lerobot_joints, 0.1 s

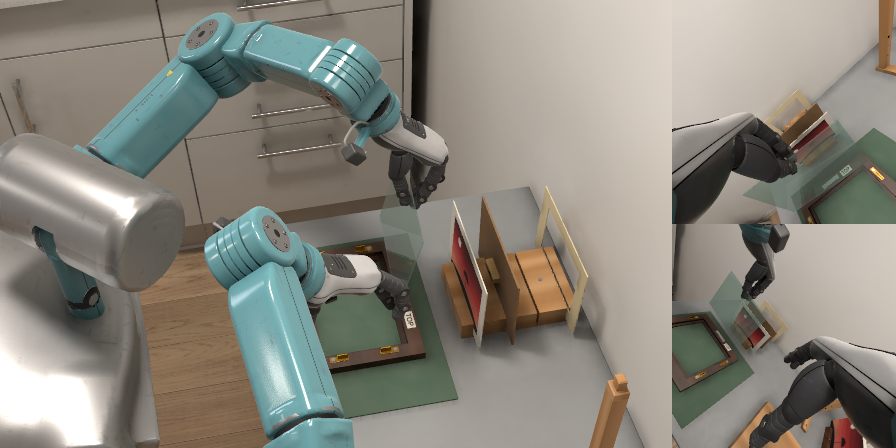R joints 145 34 -74 118 -83 97 -104, 447 -86 266, 0 0 -100, 98 19 0, 96, tips 15 -12 123, 21 106 124, 4 106 125. L joints 133 31 -81 92 87 -95 57, 586 126 227, -13 1 -99, -99 7 13, 0, tips 15 -41 125, 23 -52 126, 5 -54 125. Torso joints 120. Base. Camera 306 -767 1176, 13 67 -73, 97 -24 -4
{"right_j1.pos": 144.5, "right_j2.pos": 34.1, "right_j3.pos": -74.5, "right_j4.pos": 118.0, "right_j5.pos": -82.6, "right_j6.pos": 97.0, "right_j7.pos": -104.0, "right_grip.pos": 100, "right_thumb_x.pos": 15.0, "right_thumb_y.pos": -12.0, "right_thumb_z.pos": 123.1, "right_index_x.pos": 21.2, "right_index_y.pos": 105.6, "right_index_z.pos": 124.3, "right_middle_x.pos": 4.0, "right_middle_y.pos": 106.3, "right_middle_z.pos": 125.3, "left_j1.pos": 133.0, "left_j2.pos": 31.1, "left_j3.pos": -81.1, "left_j4.pos": 91.6, "left_j5.pos": 86.8, "left_j6.pos": -94.6, "left_j7.pos": 56.6, "left_grip.pos": 0, "left_thumb_x.pos": 15.4, "left_thumb_y.pos": -41.5, "left_thumb_z.pos": 124.6, "left_index_x.pos": 22.7, "left_index_y.pos": -52.3, "left_index_z.pos": 125.7, "left_middle_x.pos": 4.9, "left_middle_y.pos": -54.1, "left_middle_z.pos": 125.3, "t1.pos": 120.4, "forward.pos": 0.0, "left.pos": 0.0, "turn_left.pos": 0.0}

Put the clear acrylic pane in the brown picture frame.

{"right_j1.pos": 144.5, "right_j2.pos": 34.1, "right_j3.pos": -74.5, "right_j4.pos": 118.0, "right_j5.pos": -82.6, "right_j6.pos": 97.1, "right_j7.pos": -104.0, "right_grip.pos": 100, "right_thumb_x.pos": 15.0, "right_thumb_y.pos": -12.0, "right_thumb_z.pos": 123.1, "right_index_x.pos": 21.2, "right_index_y.pos": 105.6, "right_index_z.pos": 124.3, "right_middle_x.pos": 4.0, "right_middle_y.pos": 106.3, "right_middle_z.pos": 125.3, "left_j1.pos": 129.4, "left_j2.pos": 32.2, "left_j3.pos": -81.4, "left_j4.pos": 93.4, "left_j5.pos": 91.9, "left_j6.pos": -97.8, "left_j7.pos": 57.7, "left_grip.pos": 0, "left_thumb_x.pos": 17.1, "left_thumb_y.pos": -60.5, "left_thumb_z.pos": 117.1, "left_index_x.pos": 20.1, "left_index_y.pos": -39.1, "left_index_z.pos": 119.9, "left_middle_x.pos": 4.9, "left_middle_y.pos": -48.0, "left_middle_z.pos": 122.3, "t1.pos": 120.5, "forward.pos": -0.1, "left.pos": -0.2, "turn_left.pos": 0.0}
